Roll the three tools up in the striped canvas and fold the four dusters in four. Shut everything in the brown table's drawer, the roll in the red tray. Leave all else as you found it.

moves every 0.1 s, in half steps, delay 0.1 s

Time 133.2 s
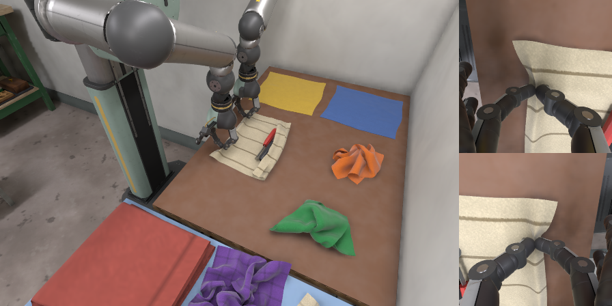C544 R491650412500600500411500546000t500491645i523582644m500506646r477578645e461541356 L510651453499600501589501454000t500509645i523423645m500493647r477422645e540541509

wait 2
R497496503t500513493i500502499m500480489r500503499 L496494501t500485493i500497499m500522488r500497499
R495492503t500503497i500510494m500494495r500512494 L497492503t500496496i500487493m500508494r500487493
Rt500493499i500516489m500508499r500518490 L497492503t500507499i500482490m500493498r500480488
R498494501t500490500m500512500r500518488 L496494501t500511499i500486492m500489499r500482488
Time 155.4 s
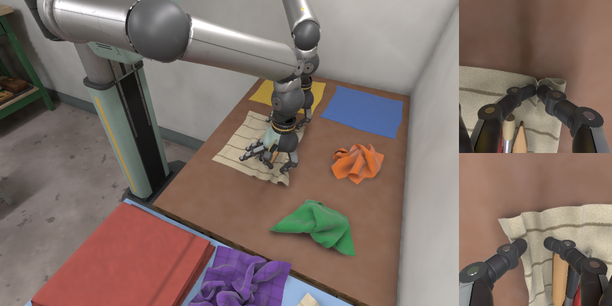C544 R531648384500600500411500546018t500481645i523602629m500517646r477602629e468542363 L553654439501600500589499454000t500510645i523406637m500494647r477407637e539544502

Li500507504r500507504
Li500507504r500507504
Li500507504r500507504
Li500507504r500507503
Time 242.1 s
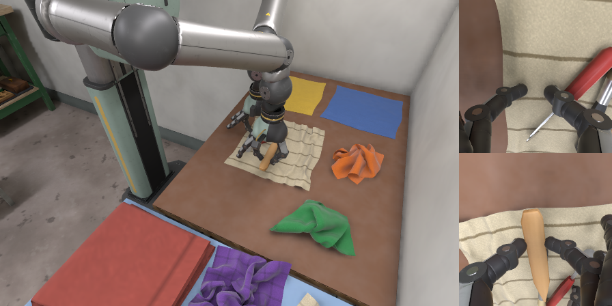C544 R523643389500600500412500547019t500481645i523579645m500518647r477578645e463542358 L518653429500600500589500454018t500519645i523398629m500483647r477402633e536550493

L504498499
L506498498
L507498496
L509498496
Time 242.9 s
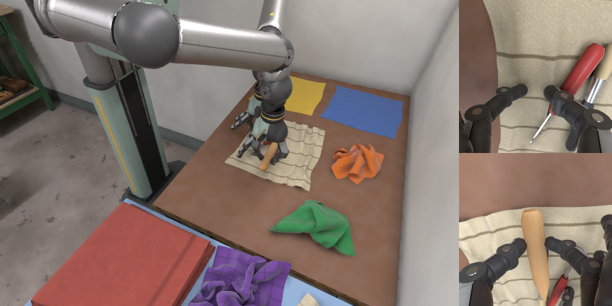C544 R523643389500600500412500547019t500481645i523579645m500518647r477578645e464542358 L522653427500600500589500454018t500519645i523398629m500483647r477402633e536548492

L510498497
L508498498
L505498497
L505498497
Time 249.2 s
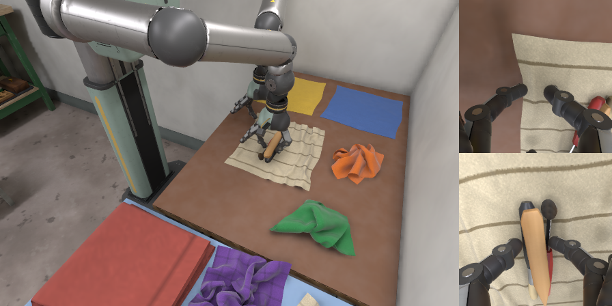C544 R529648407500600500414500550030t500475645i523594636m500523647r477594636e473547370 L522650447500600500589500454018t500519645i523398629m500483647r477402633e540546510

Rr500506495
Ri500502498
Ri500502498
Rr500501499
Ri500503497
R496496501
R496492501r500502498
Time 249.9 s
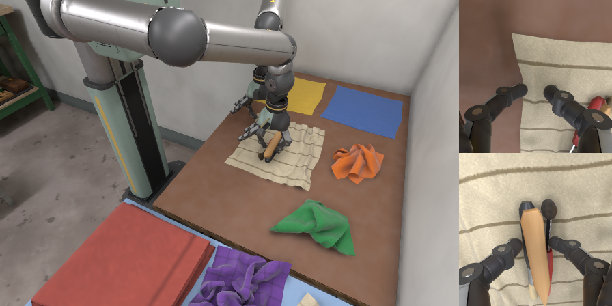C544 R529648407500600500414500550030t500475645i523600631m500523647r477601630e473547370 L522650447500600500589500454018t500519645i523398629m500483647r477402633e540546510

R498486499
R500480500i500504497
R498476501501500502500e504476507
R492476500i500502498e501468504
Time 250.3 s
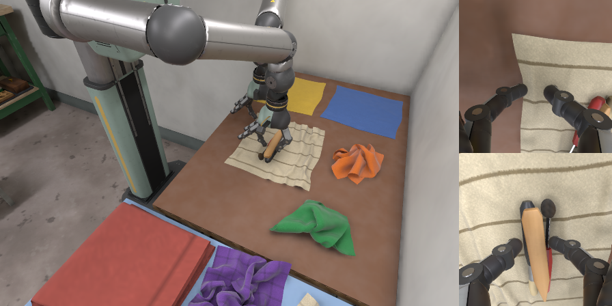C544 R529646407500600500414500550030t500475645i523601631m500523647r477601631e473546369 L522650447500600500589500454018t500519645i523398629m500483647r477402633e540546510

R488480501500498500500e498476501
R487486499
R491490498500498500500
hold
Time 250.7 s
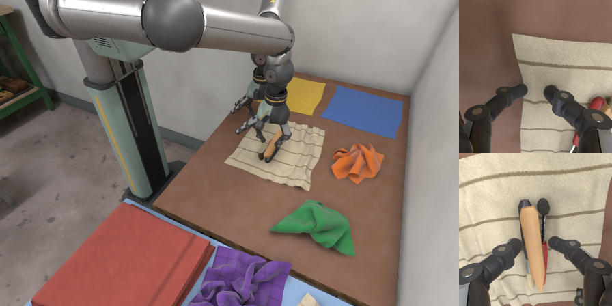C544 R528642407500600500413500550030t500475645i523603629m500523647r477601631e472540369 L522650447500600500589500454018t500519645i523398629m500483647r477402633e540547510

R496498501
hold
hold
R486498502t500504500m500496500r500502498
R471500501500498500500t500502499m500497499
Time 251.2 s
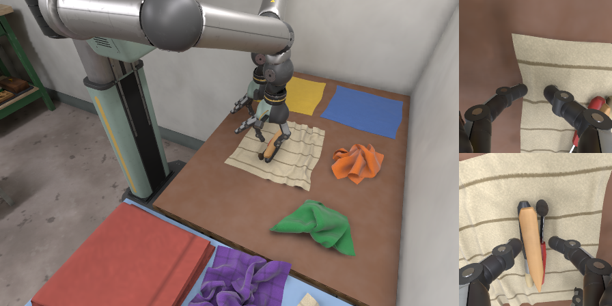C544 R527641407500600500413500549030t500475645i523603629m500523647r477601631e472540369 L522650447500600500589500454018t500519645i523398629m500483647r477402633e540547510

R459500500500496500500t500506498i500497502m500492497r500500499
R449500501500496500500t500503500i500501500m500497500r500502498
R443502502500496500500t500502500i500500501m500497500r500502498
R445508504t500504499i500497503m500494499r500501499
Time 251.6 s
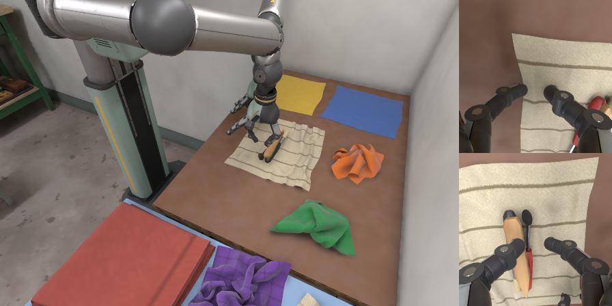C544 R519642407500600500412500547020t500480644i523601630m500517645r477599632e468540364 L522650447500600500589500454018t500519645i523398629m500483647r477402633e540547510

R450520507t500499500i500501500m500501500r500503497
R456530507t500501501m500501501r500503498
R467528507t500500501r500503498
R479518506r500504496
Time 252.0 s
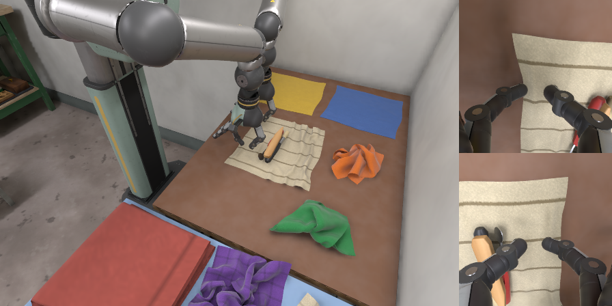C544 R508646408500600500411500546018t500481644i523601631m500516646r477599633e465543359 L522650447500600500589500454018t500519645i523398629m500483647r477402633e540547510

R486510504
Rr500503497
Rr500502498
hold
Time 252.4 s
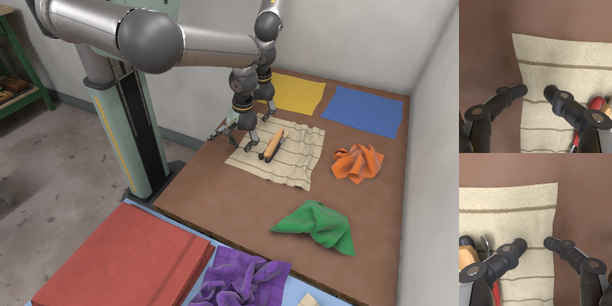C544 R505649409500600500411500546018t500481645i523603629m500517647r477599632e464544358 L522650447500600500589500454018t500519645i523398629m500483647r477402633e540547510

R498498501500498500500 Lm500499500
R498498501500492500500 L498498501500508500500
R496498501500486500500r500503498 L499498502500516500500
R496498499500476500500 L497498503500524500500
R494498500500468500500r500504496 L497498503500530500500
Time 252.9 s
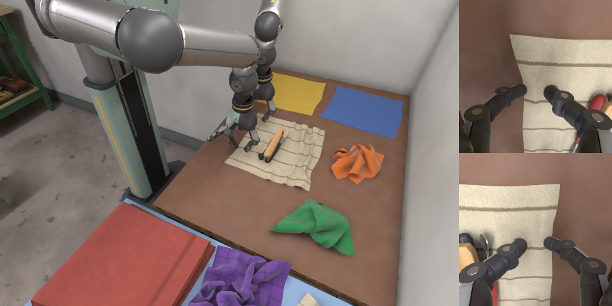C544 R505649409499600500409499541018t500481645i523603629m500517647r477599633e464544358 L522650447500600500586500449019t500519645i523398629m500482647r477402633e540546510

R494496500500466500500 L497498503500532500500
R494496500500466500500e503484505 L497498503500532500500
R494498500500466500500 L497498505500534500500
R494498502500464500500 L497498505500534500500
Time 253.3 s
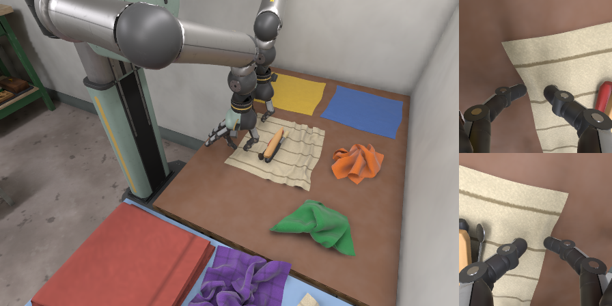C544 R504649408499600500401499517018t500481645i523603629m500517647r477602629e464542359 L522650448500600500572500430019t500519645i523398629m500482647r477402633e540545510

R494498500500466500500 L497498503500532500500
R494498500500466500500 L497498503500532500500
R494498500500466500500 L497498503500532500500
R494498500500466500500 L497498503500534500500
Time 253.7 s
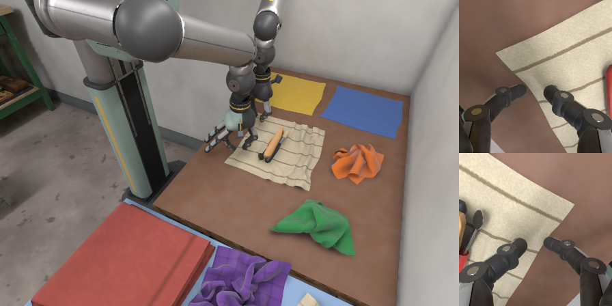C544 R503649408500600500400500490018t500481645i523603629m500517647r477602629e464540359 L521650448500600500552500414019t500519645i523398629m500482647r477402633e540544511

R494498500500466500500 L497498503500534500500
R494498500500464500500 L497498503500534500500
R494500502500464500500 L497500503500532500500
R494500502500466500500 L497500503500532500500e499488496
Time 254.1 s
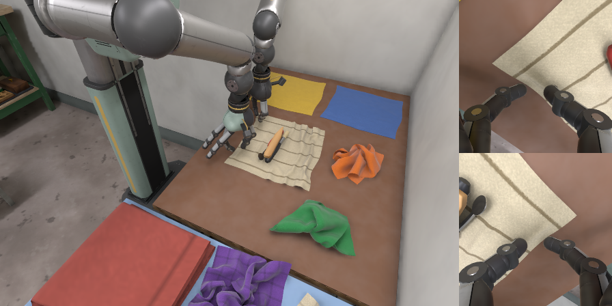C544 R502648408500600499407500464018t500481645i523603629m500517647r477602629e464538359 L521649449500600500528500404019t500519645i523398629m500482647r477402633e540543511

R494502500500466500500 L497500503500532500500
R494502500500466500500 L497502503500532500500
R494504500500466500500 L497506503500532500500
R496506501500466500500 L499506502500532500500
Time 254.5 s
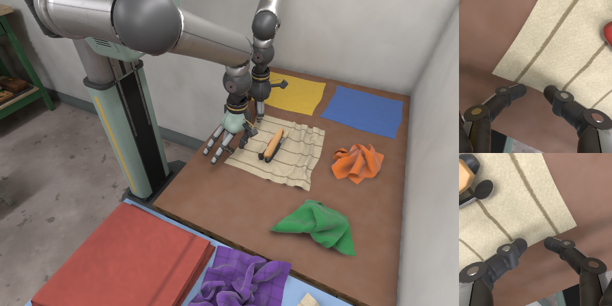C544 R501649408500600499419499441018t500481645i523603629m500517647r477602629e464537359 L521650449500600500503500400019t500519645i523398629m500482647r477402633e540541510

R496508501502466499500 L499508502500532500500
R494508500500466500500e503494505 L497508503500532500500
R494506500500472500500 L497506503499526498500
R496504501500480500500 L497504503499518498500
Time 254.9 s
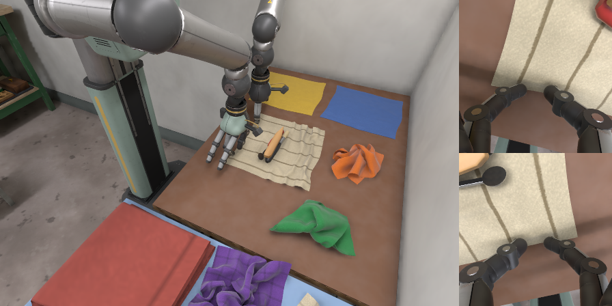C544 R501651408500600499437500422018t500481645i523603629m500517647r477602629e465536360 L521652450500600500479500402019t500519645i523398629m500482647r477402633e540541510

L498502501500510500500
R498500501500498500500 L498500501
hold
hold
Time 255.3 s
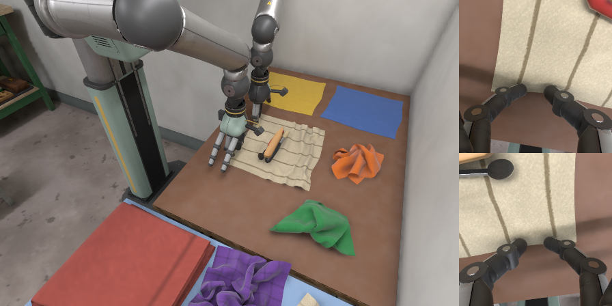C544 R501652408500600499445500417018t500481645i523603629m500517647r477602629e465536361 L520653450500600499470500405019t500519645i523398629m500482647r477402633e540541509

hold
L498500501
R498502501 L498502501
R498504501 L498502501
R498504501 L498504501
R499504502 L498504501
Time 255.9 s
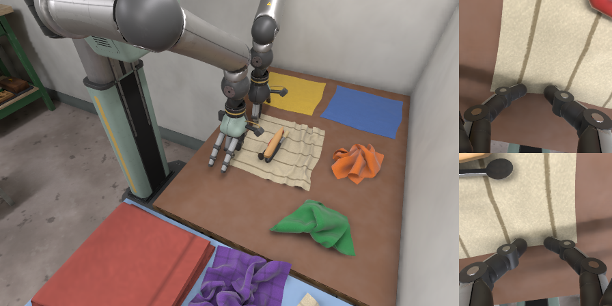C544 R500652408500600500445500417018t500481645i523603629m500517647r477602629e465536361 L520653450500600499470500405019t500519645i523398629m500482647r477402633e540541509

R498504501 L499504502t500501500
R498504501t500499500
hold
hold
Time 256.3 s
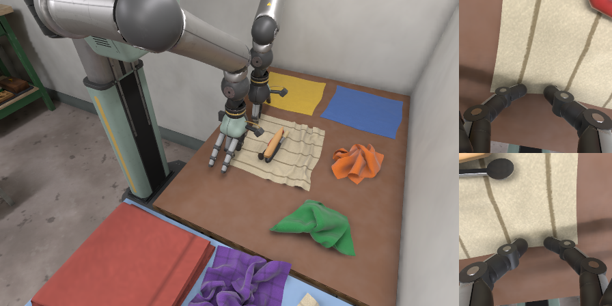C544 R501653408500600500445500417018t500482645i523603629m500517647r477602629e465537361 L520654450500600499470499405019t500519645i523398629m500482647r477402633e540541509

Rt500503501m500496500 L498504501t500497500m500504500
R499504504t500504501m500495500 L497504497t500495500m500505500
R502504506t500504500m500495500 L497502495
R501504504t500505500m500495500 L497502495t500496500m500505500
R499502504t500504500m500495500 L497504497t500496500m500505500
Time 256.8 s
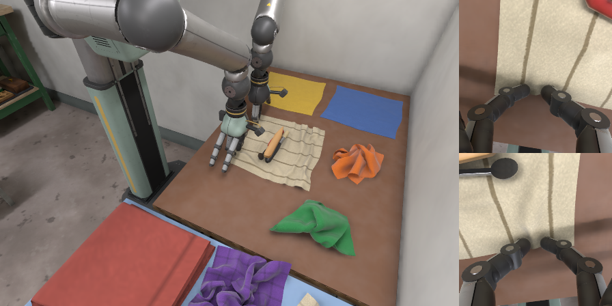C544 R501653409500600500445500417009t500486645i523603629m500513647r477602629e466537361 L520654449500600499470499405010t500515645i523398629m500487646r477402633e540542508

R501502504t500504500m500495500 L495504497t500496500
R501504504t500504500m500495500 L495502497m500504500
Rt500504501m500495500 Lt500497501m500504501
Rt500504501m500495500 Lt500497501m500504501
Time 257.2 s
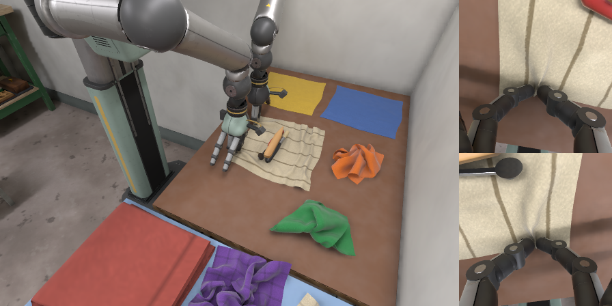C544 R502653410500600500445500417000t500490644i523603629m500508647r477602629e466537362 L520654448500600499470499405001t500511644i523398629m500492646r477402633e540542507

Rt500504500m500499499 L499504502t500496500m500505500
R498504501t500504498i500499501m500492497r500499501 Lt500495500m500501500
Rt500511495i500495504m500482492r500496503 L498504501t500496498m500506497
Rt500516492i500494505m500474486r500494505 Lt500490496i500502502m500515493r500498498
Ri500494505m500473485r500494505 L499504502t500485492i500506505m500524487r500501501
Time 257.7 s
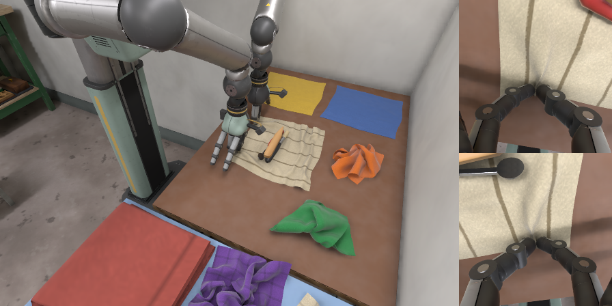C544 R502653410500600500445500417000t500491645i523602630m500508647r477602630e467537362 L520653448500600499470499405000t500510646i523398629m500492647r477402633e540542507

Rt500516492i500494505r500494505 Lt500483492i500508507m500527486r500504503
Ri500494505r500494505 Li500507506r500505504
Ri500493505r500493505 Li500506505m500526486r500505504
Ri500493504r500493504 Li500506504r500505504
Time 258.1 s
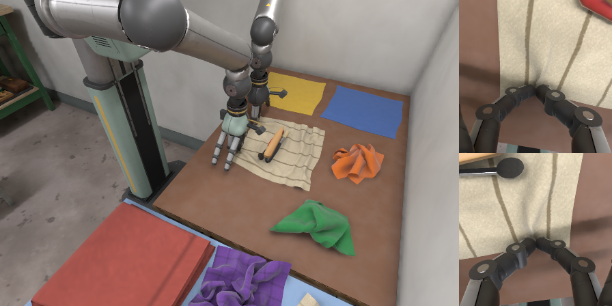C544 R502653410500600500445500417000t500491645i523594636m500507647r477594636e467537362 L520653448500600499470499405000t500509645i523404635m500493647r477406636e540542507

Ri500494504r500493504
Ri500493504r500493504 Li500503502
Ri500493504r500493504 Li500505503
R498502499i500495503r500493504 Li500506503
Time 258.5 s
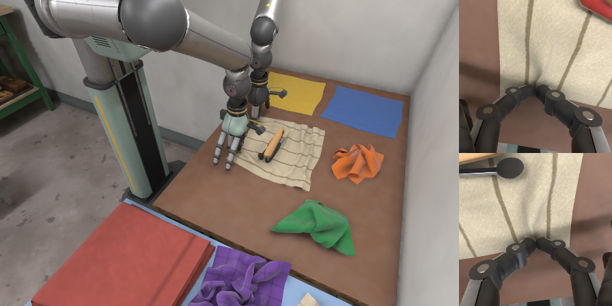C544 R502653410500600500445500417000t500491645i523587641m500507647r477586641e467537362 L520653448500600499470499405000t500509645i523410639m500493647r477412641e540542507

R498500499i500496502r500493503 L501500502i500504503
R498494499500498500500 L501494502502500499500i500504502
R499488498500496500500 L502488501502502499500i500503502
R502482499500496500500i500499500 L504482499502504499500i500500499
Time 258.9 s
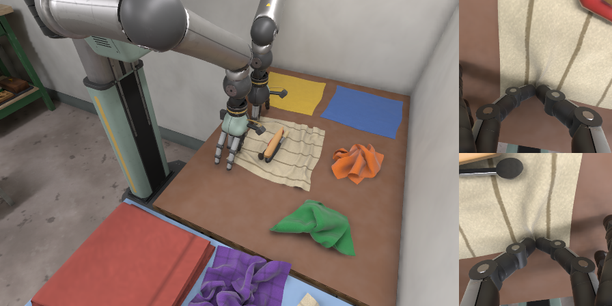C544 R502652409500600500445500416000t500491645i523581644m500507647r477578645e466537362 L520653448500600500470500405000t500509645i523415642m500493647r477413641e540541507

R504480499500496500500i500499500 L505480497500504500500i500501500
R507480496500496500500i500498500 L505480497500506500500
R509480496501496502500i500498501 L507482496500506500500i500504502
R509484496501494502500 L509484494500506500500i500504502
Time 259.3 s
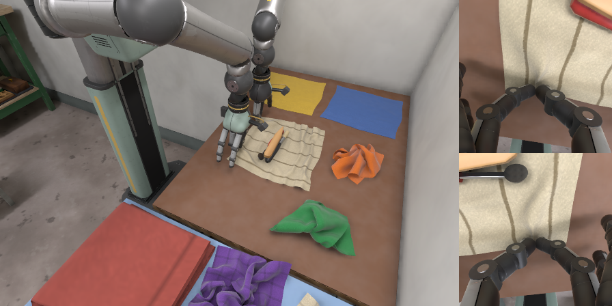C544 R503648409500600500448500415000t500491645i523579644m500507647r477577645e466534362 L521649447500600500467500406000t500509645i523417643m500493647r477413641e539539507

R507488496 L509486496500506500500
R505490497 L507490496i500503501
R503492497499498498500 L504494499500502500500
hold
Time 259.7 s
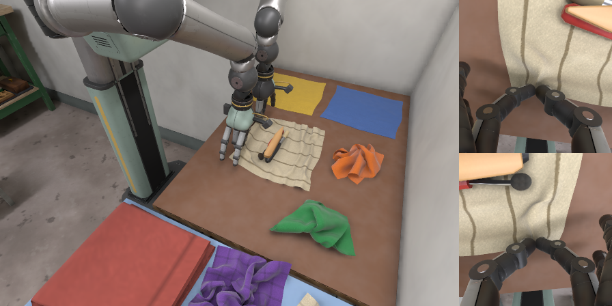C544 R505646408499600500450500413000t500491645i523578645m500507647r477577645e465532362 L523647446500600500463500407000t500509645i523421645m500493647r477413641e539537507

R498500501
hold
hold
hold
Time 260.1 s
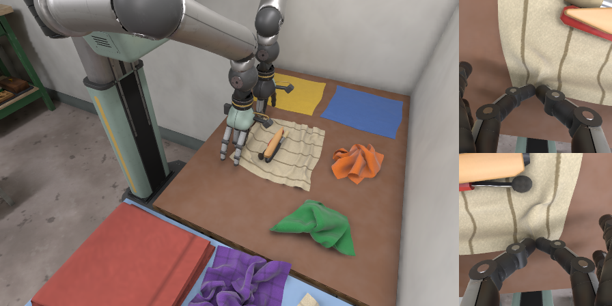C544 R505646408500600500451500413000t500491645i523578645m500507647r477577645e465532362 L524646446500600500462500407000t500509645i523422645m500493647r477413641e539537508

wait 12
R500492500501500502500 L500494500501502502500
R504486499501498504500 L503488497503506503500
R509480496503498503500 L509480496503508503500
R511478493503498505500 L511478495502508506500
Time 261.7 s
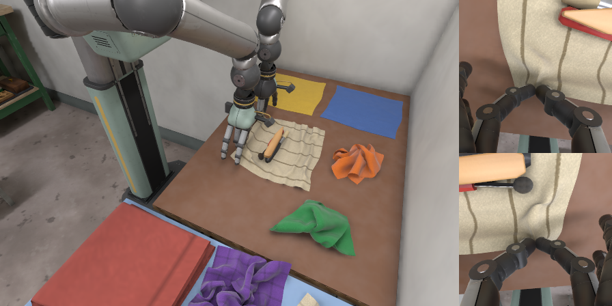C544 R506644408498600501452500412000t500491645i523578645m500507647r477577645e465531362 L524645446498600502460501408000t500509645i523422645m500493647r477413641e539536507

R512478491504496507500 L513478493502508508500
R514478492504496507500 L514478492504508507500
R516480492504498509500 L516480492504506507500
R516482490504500509500 L516480492504502509500
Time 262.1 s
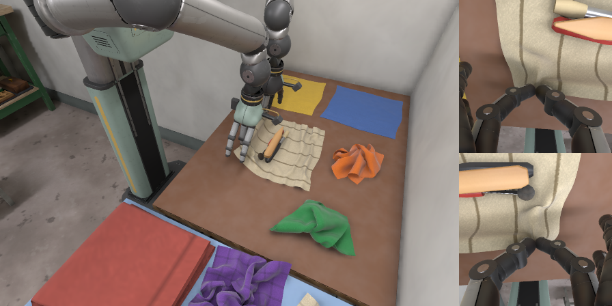C544 R509639406493600504454500411000t500491645i523578645m500507647r477577645e465529363 L528640444493600504454500411000t500509645i523422645m500493647r477413641e538533507

R518482489505500511500 L518482491507500511500
R518484489505500511500 L518484489507500511500
R518488489507500511500 L518488489507500511500
R518490491507500511500 L518490489505500511500
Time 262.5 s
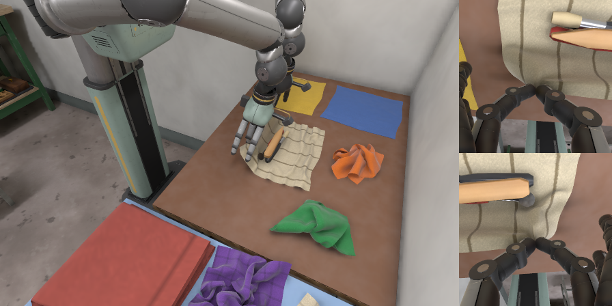C544 R514636403485599507454500411000t500491645i523578645m500507647r477577645e467528365 L532637442485599508454501411000t500509645i523422645m500493647r477413641e538532503

R518494489505500511500 L518492491505500511500
R518496491505500511500 L519494493507500511500
R518496491505500511500 L516496492507500511500
R516496490504500509500 L516498490505500511500
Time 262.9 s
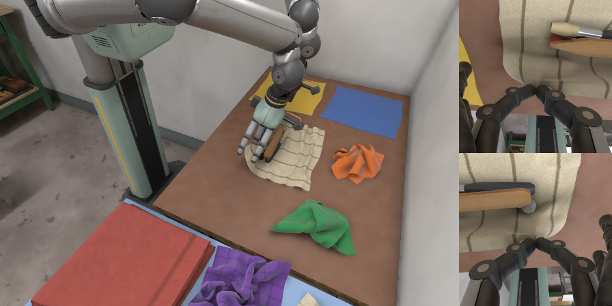C544 R518635401476596512454500411000t500491645i523578645m500507647r477577645e471529370 L537636440477596513454501411000t500509645i523422645m500493647r477413641e536532497

R516496490504500509500 L516498492505500511500
R516498492507500511500 L516498492506500509500
R516500492507500511500 L516500492506500509500e477510444
R516502492505500511500 L516500490505500511500e471512437
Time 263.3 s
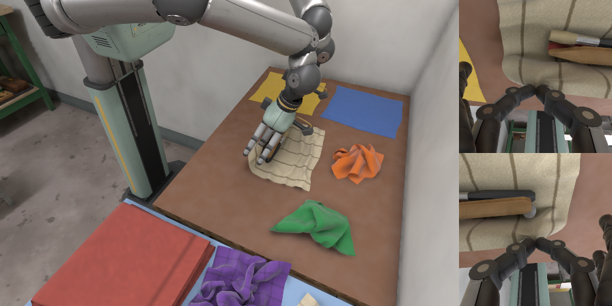C544 R522634399468593516454500411000t500491645i523578645m500507647r477577645e476532377 L540636438469593517454501411000t500509645i523422645m500493647r477413641e533534489

R496498501500500500500 L498498501500500500500e498506494
Le508500516
hold
hold
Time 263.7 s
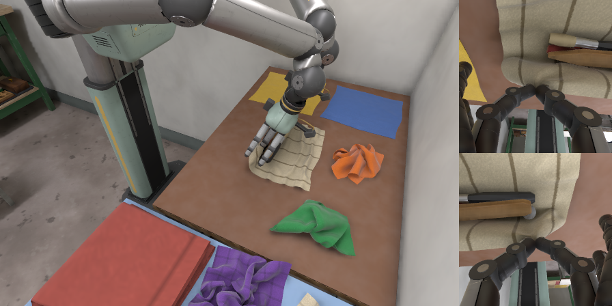C544 R522634399467593517454500411000t500491645i523578645m500507647r477577645e477533380 L541636437468593517454500411000t500509645i523422645m500493647r477413641e532535486

hold
hold
hold
hold
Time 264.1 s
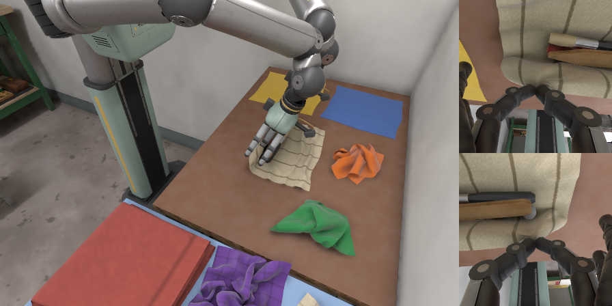C544 R522635399467593517454500411000t500491645i523578645m500507647r477577645e477533380 L541636437468593518454501411000t500509645i523422645m500493647r477413641e532535485

hold
R498498501
hold
hold
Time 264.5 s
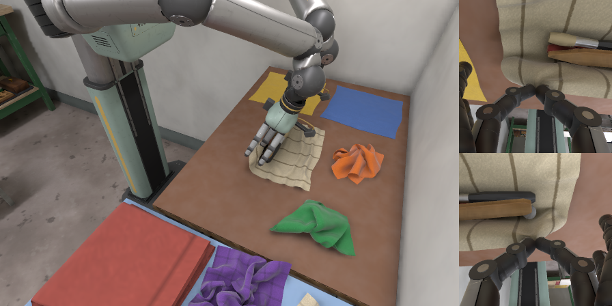C544 R522634399467593517454500411000t500491645i523578645m500507647r477577645e477533380 L541636437468593517454501411000t500509645i523422645m500493647r477413641e532535485

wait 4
L497498503
R494498502 L495498503 B501500500
R489498505 L491498504 B503500500
R487498507 L487500507 B506500500
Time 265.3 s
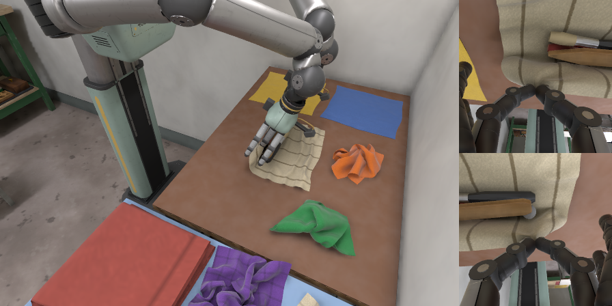C544 R522634399467593517454500411000t500491645i523578645m500507647r477577645e477533380 L541636438468593517454501411000t500509645i523422645m500493647r477413641e532534486

R484500508 L484500508 B508500500
R480500509 L482500509 B510500500
R476500512 L478498512 B512500500
R474498513 L473498515 B514500500
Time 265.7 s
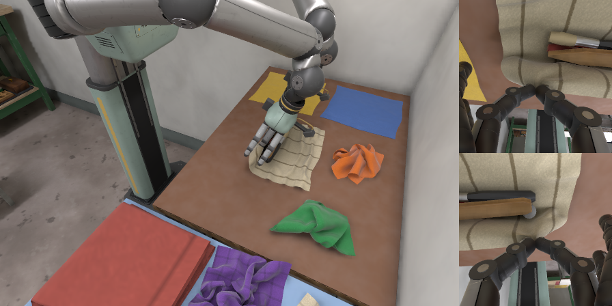C544 R522635399467593517454500411000t500491645i523578645m500507647r477577645e478532375 L541636438468593517454501411000t500509645i523422645m500493647r477413641e536534487

R472498513 L471498516 B515500500
R472498513 L473498515 B515500500
R471498516 L471498516 B515500500
R471498516 L471498514 B515500499
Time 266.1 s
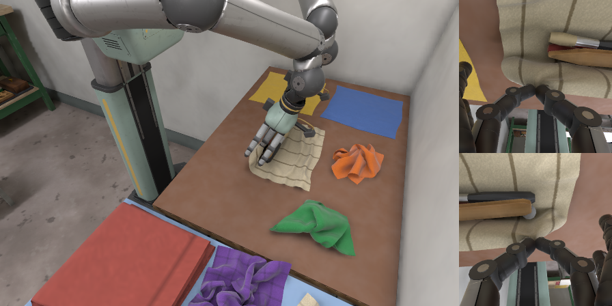C544 R522635399467593517454500411000t500491645i523578645m500507647r477577645e481531368 L541636438468593517454501411000t500509645i523422645m500493647r477413641e544534489

R471498516 L471498516 B514500499
R474500513 L475500515 B513500500
R476498512 L478498512 B512500500
R480498509 L480498509 B510500500
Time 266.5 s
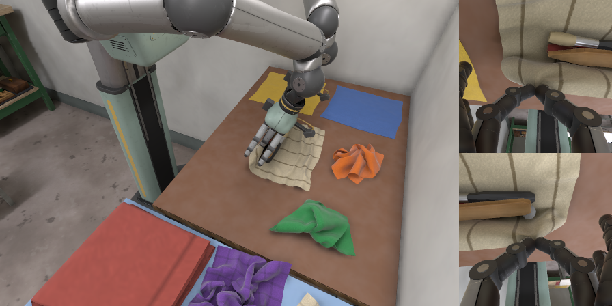C544 R522635399467593517454500411000t500491645i523578645m500507647r477577645e484531361 L541636438468593518454501411000t500509645i523422645m500493647r477413641e551534491

R485500506 L486500508 B507500500
R487498507 L487498507 B506500500
R491498504 L491498504
hold
